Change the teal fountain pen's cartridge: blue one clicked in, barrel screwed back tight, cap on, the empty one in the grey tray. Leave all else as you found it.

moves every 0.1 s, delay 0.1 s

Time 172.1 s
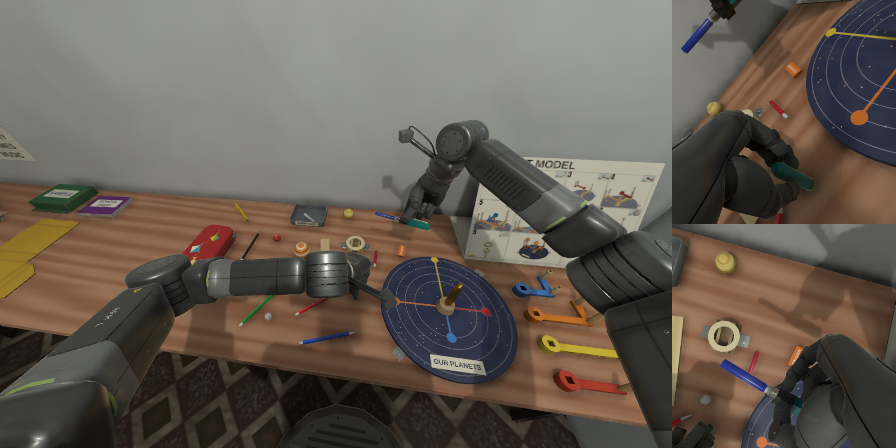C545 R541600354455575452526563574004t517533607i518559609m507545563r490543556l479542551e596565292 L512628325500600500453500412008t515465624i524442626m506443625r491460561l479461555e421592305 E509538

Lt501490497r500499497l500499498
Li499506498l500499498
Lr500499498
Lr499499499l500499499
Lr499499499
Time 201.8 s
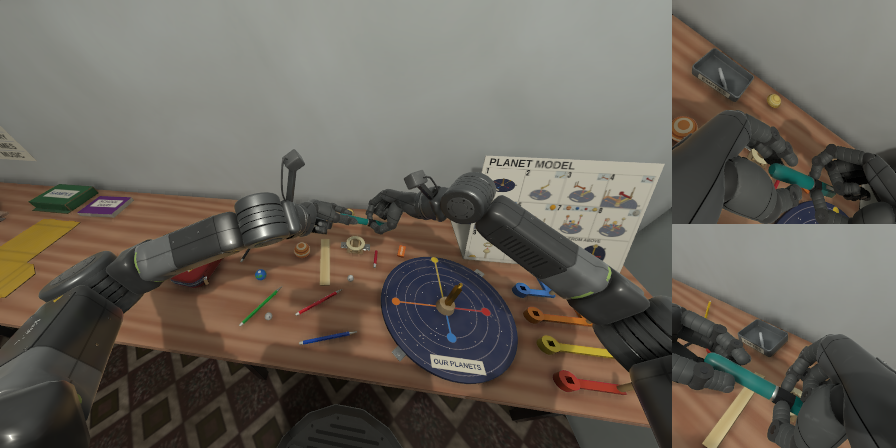C545 R520597350441581491480497598004t517533607i518559609m507545563r490543556l479542551e608582278 L506589347588544517538457418021t514471624i524435626m506436625r490457557l478459551e402583299 E509538

L501499499459480493500m500497500r500501504l500501503
L501499499453476491500t501501500l501502503
L500498499451475491500r500500502l501502503
L500499499450475491500r500500502
L500498499449475491500r500500502l500500502
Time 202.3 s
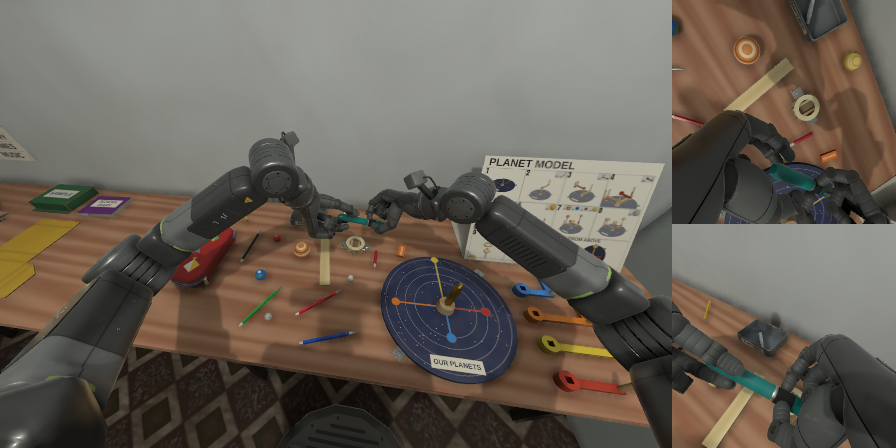C545 R519597350441581491480497598004t517533607i518559609m507545563r490543556l479542551e608582278 L506589347588544517546412490030t515476624i523431626m506431625r490458562l479462557e413581307 E509538

L500499499450475491500r500500502
L500499499450475491500
L500500498450475491500r500501501l500499501
L500499498450475491500r500501501
L499499499450474491500
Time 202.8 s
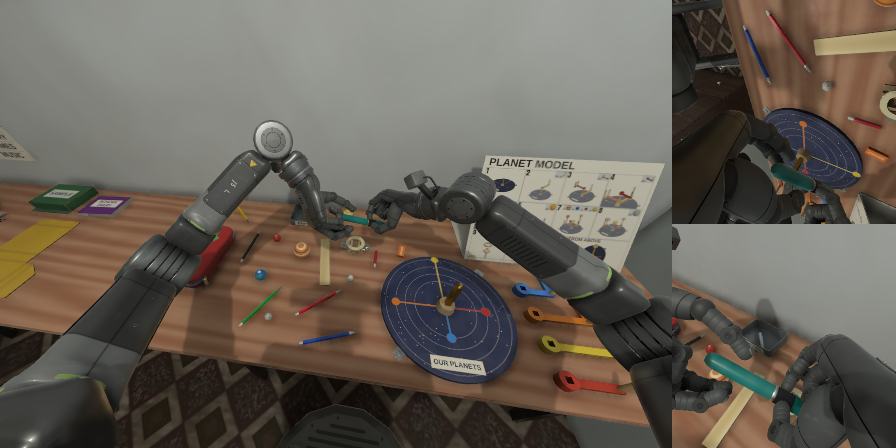C545 R519597350441581491480497598004t517533607i518559609m507545563r490543556l479542551e608582278 L506589347588545517516440578030t515476624i523431626m506431625r490459565l478461559e422583310 E509538

L500499499450474490500r500501501
L500500499450474490500
L500500499450474490500
L499499499450474491500
L499499499450475491500
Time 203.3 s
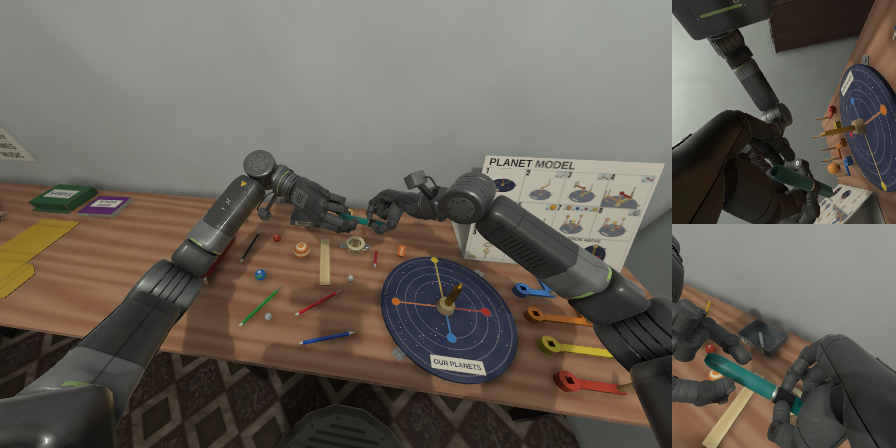C545 R520597350441581491480497598004t517533607i518559609m507545563r490543556l479542551e608582278 L506589347588545517470525592030t515476624i523431626m506431625r490460566l478461560e421594304 E509538

L500499499450475490500
Rt501523485i506476479 L500499499451474490500e483530465
L500499498451474491500
L500499498450474491500
L500499498452476491500
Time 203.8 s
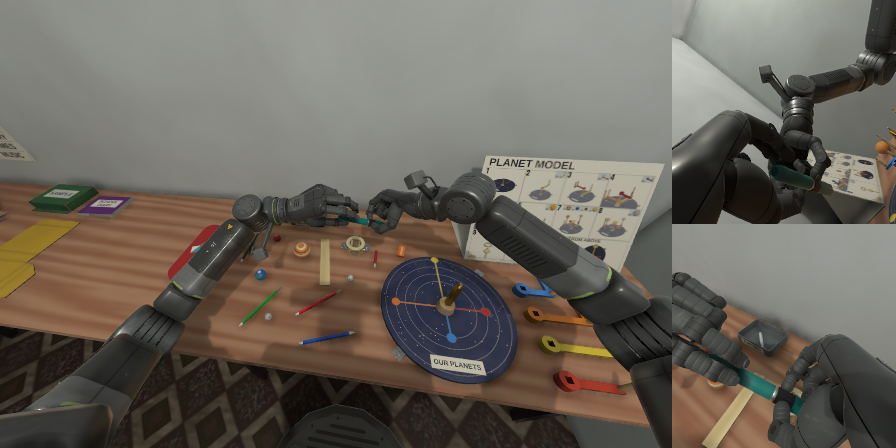C545 R520597350441581491480497598004t517533607i518559609m507545563r490543556l479542551e608582278 L506589347588545517452586518030t515476624i523431626m506431625r490460566l478461560e412609288 E509538

L500499499457478491500
L501499499461480492500
L502498499467483494500
L501497499473485495500
L498497500476486495500e478443520
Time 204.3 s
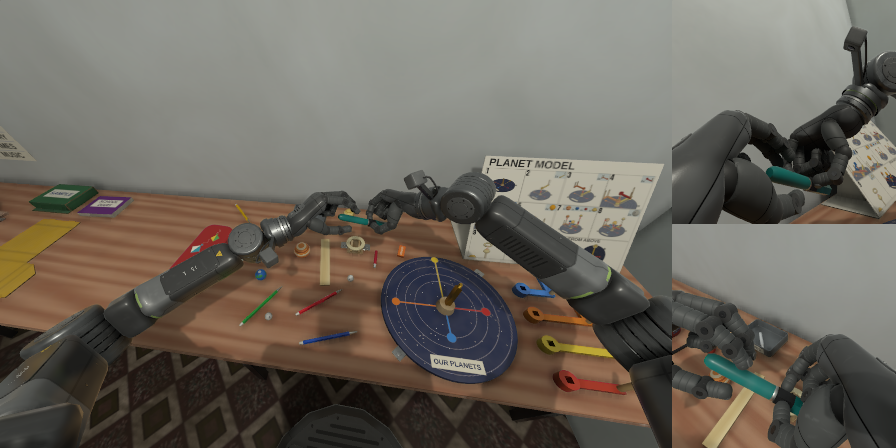C545 R520597350441581491480497598004t517533607i518559609m507545563r490543556l479542551e608582279 L507589347588545516471577443030t515476624i523431626m506431625r490460566l478461560e395599283 E509538

L498499500476487495500
L500500500471485495500
L500499500463481494500
L500500500456478493500
L500501499452476492500
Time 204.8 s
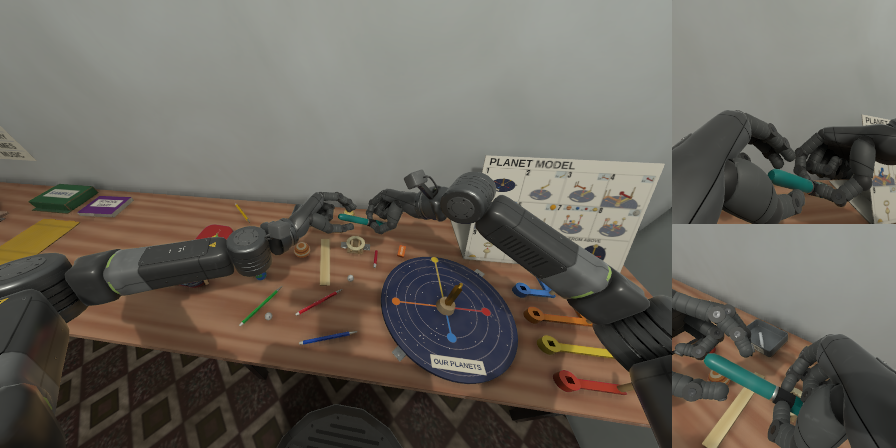C545 R520597350441581491480497598004t517533607i518559609m507545563r490543556l479542551e608582278 L506588347588544517500537407030t515476624i523431626m506431625r490460566l478461560e389575292 E509538

L500501498450475492500
L501501498449475492500e520477522
L501500498449475492500
L501499499449475491500
L500499498449475491500e520487515
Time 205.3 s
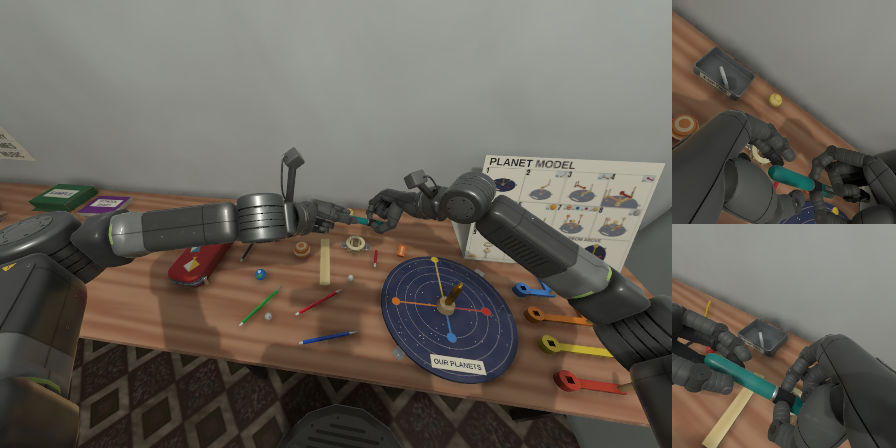C545 R520597350441581491480497598004t517533607i518559609m507545563r490543556l479542551e608582278 L506588347588544517540451423030t515476624i523431626m506431625r490460566l478461560e397563302 E509538

L500499498450475491500
L501498498454477492500
L501500498465484494500
L500500498476489496500e507497504
L500500498482492497500e502478502
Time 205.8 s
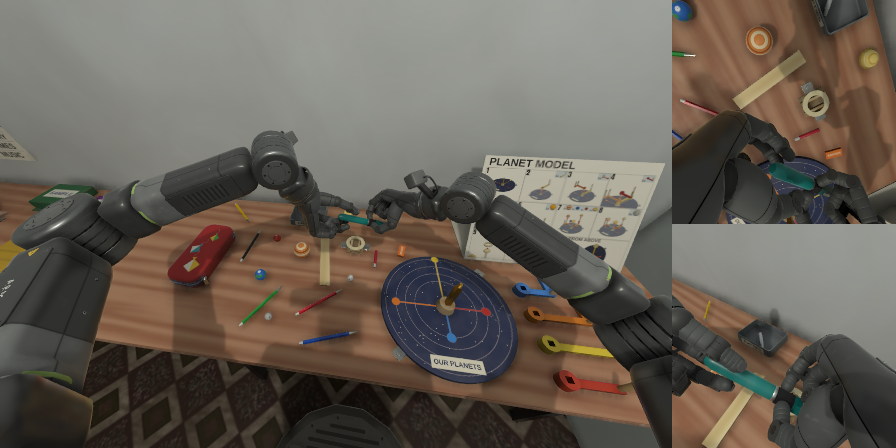C545 R519597350441581491480497598004t517533607i518559609m507545563r490543556l479542551e608582278 L506588347588545517546411496030t515476624i523431626m506431625r490460566l478461560e406560308 E509538

L501499498483492497500e500455500
L499498500483491497500e501451498
L498498500480489496500e504462498
L499499500475487495500e508473500
L500499500479489496500e507485501
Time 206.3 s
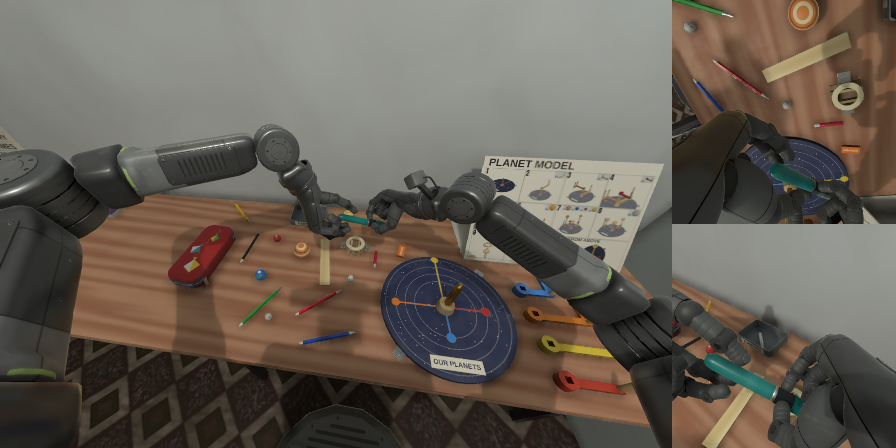C545 R520597350441581491480496598004t517533607i518559609m507545563r490543556l479542551e608582278 L506589347588545517538413533030t515476624i523431626m506431625r490460566l478461560e407543308 E509538

L501498499489495498500
L500499498
hold
hold
hold
L499499498501500498500t500499500i500502500
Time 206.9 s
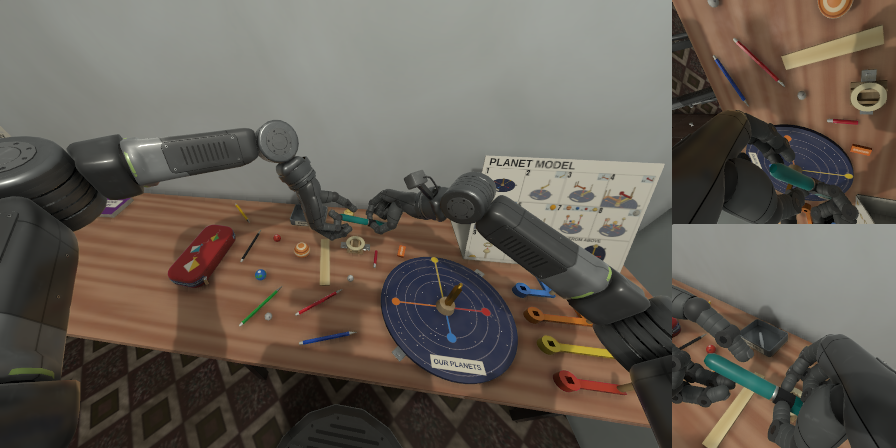C545 R519597350441581491480497598004t517533607i518559609m507545563r490543556l479542551e608582278 L506588347588545517532419548030t515476624i523431626m506431625r490460566l478461560e409539308 E509538

L497499497501500496500t500495499i500504499m500502499r500500499l501500499
Lt500498500m500502500r500499500l501500500
Lt500495500i500506500m500505500
Lr500500501
Lt500496500i500504500m500505500
